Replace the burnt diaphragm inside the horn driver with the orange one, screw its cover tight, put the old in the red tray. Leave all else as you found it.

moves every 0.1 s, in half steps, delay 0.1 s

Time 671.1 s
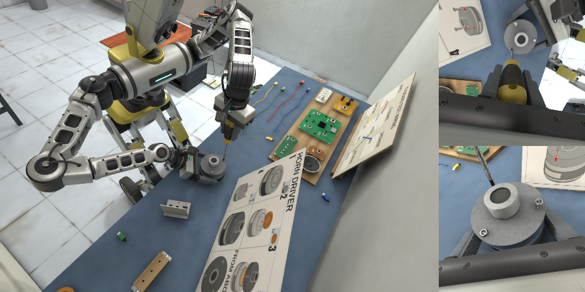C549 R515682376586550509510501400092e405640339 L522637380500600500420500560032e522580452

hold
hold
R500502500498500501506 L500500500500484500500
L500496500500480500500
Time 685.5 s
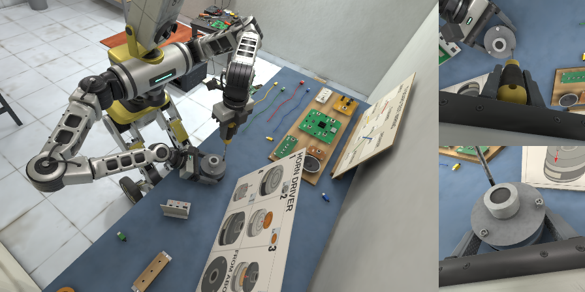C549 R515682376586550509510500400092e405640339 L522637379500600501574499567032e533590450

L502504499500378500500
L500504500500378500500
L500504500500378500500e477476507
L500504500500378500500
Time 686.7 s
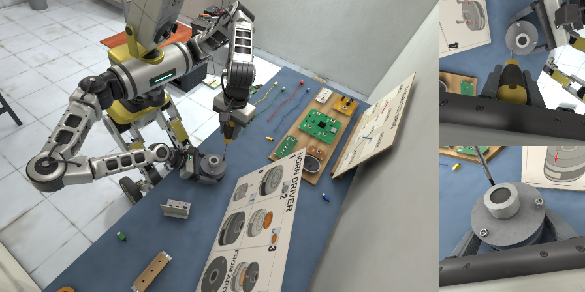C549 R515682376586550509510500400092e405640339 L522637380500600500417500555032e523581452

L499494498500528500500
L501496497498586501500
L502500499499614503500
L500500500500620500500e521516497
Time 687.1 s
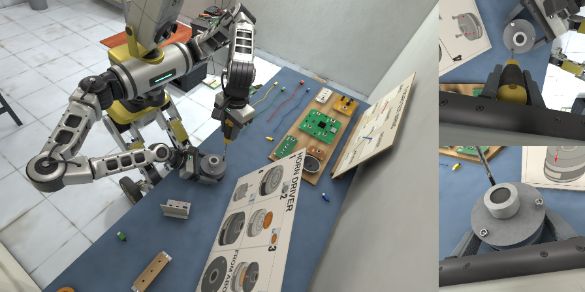C549 R515682376586550509510500400092e405640339 L522636379500600500452500588032e527584451

L499498498498620501500
L499500498498620501500
L499500498500620500500
L497500499499620498500
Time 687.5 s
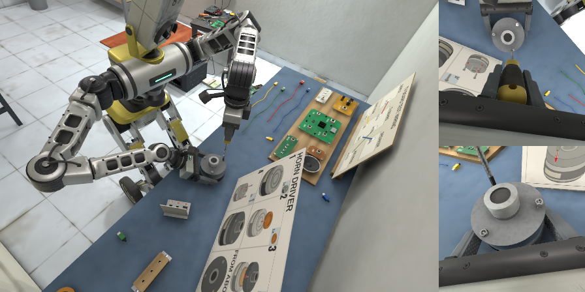C549 R515682376586550509510500400092e405640339 L522636379500600500538500592032e531588450

L497500499498620501500
L498500501498620501500e514516498
L500500500500620500500
L499500503500620500500
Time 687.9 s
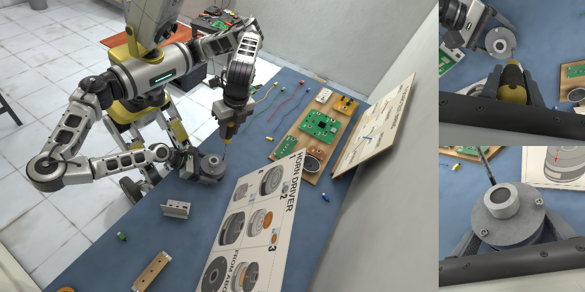C549 R515682376586550509510500400092e405640339 L521636379500600500596500528032e534592449

L499500503500620500500
L499500503500620500500
L498500501498622501500e509514496
L501500502498622501500
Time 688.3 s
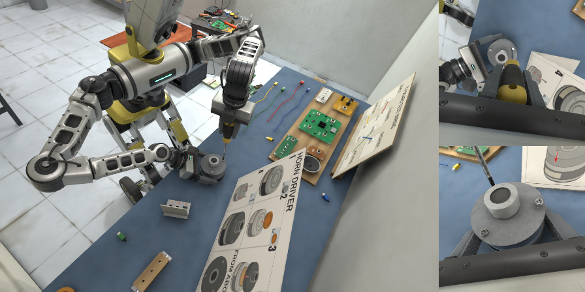C549 R515682376586550509510500400092e405640339 L521636380500600500582500442032e537596449

L501500502500620500500
L501500502500620500500
L500500500500620500500
L503500501500620500500
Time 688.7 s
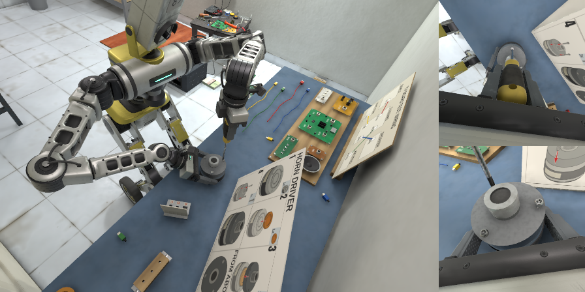C549 R515682376586550509510500400092e405640339 L521636380500600500506500400032e538600447

L503500501500620500500e504508498
L503500501500614500500
L500504500500586500500
L500510500500546500500
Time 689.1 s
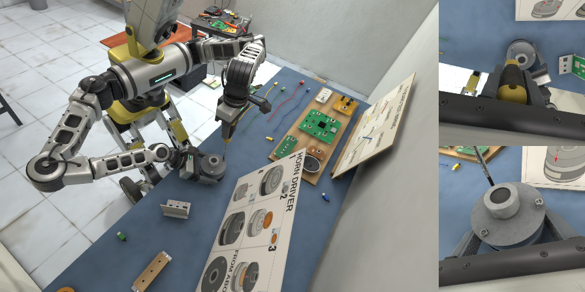C549 R515682376586550509510500400092e405640339 L522636380500600500437500422032e539601447

L500508500500476500500e497484508
L498506501501414502500e492474511
L497504499501384502500
L497504499501378502500
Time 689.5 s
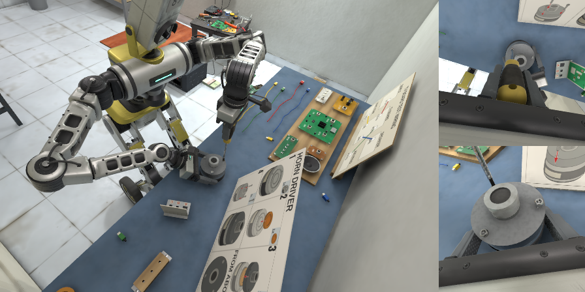C549 R515682376586550509510500400092e405640339 L522637380500600500473500404032e538598448

L496504497501378502500
L496504497501378502500
L496504497501378502500e488480503
L498504496501378502500
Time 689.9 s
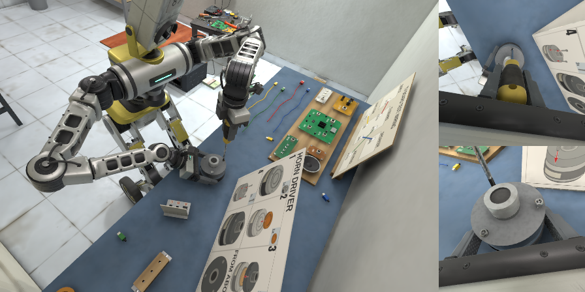C549 R515682376586550509510500400092e405640339 L521637380500600500559500419032e536594449

L498504496501378502500
L498504496500378500500
L499504498500378500500e485478505
L499504498500378500500
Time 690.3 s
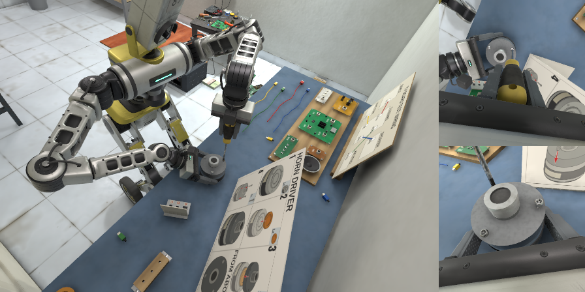C549 R515682376586550509510500400092e405640339 L521637379500600500600500496032e533590450

L499504498500380500500
L501504497500380500500
L501504497501378502500
L501504497500378500500
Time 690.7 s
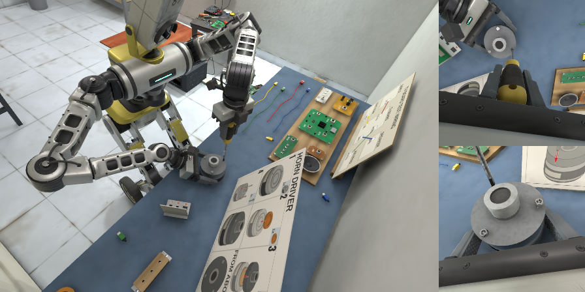C549 R515682376586550509510500400092e405640339 L522637379500600501566499575032e530587450

L500504500500380500500
L500504500500380500500
L500504500500378500500
L500504500500378500500
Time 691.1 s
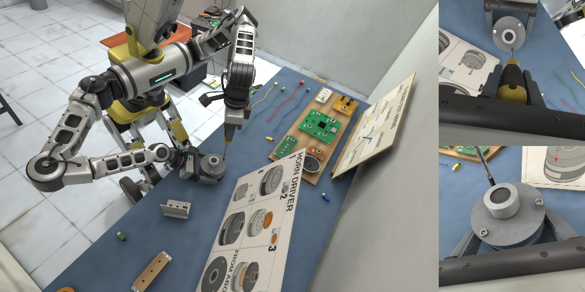C549 R515682376586550509510500400092e405640339 L522637379500600500482500598032e526583451

L500504500500378500500
L500504500500384500500e470482501
L500500500500414500500
L500496500500456500500
